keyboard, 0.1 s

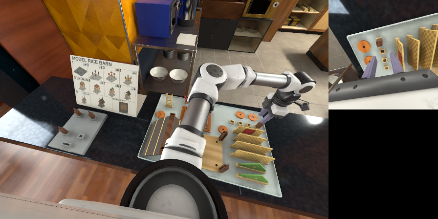R 498 537 368, -1 100 0, -25 0 -97, 36. Base. Head 8 52. Camera 649, 0 79 61, 100 0 0

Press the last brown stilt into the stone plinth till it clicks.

> d7 f2 s1
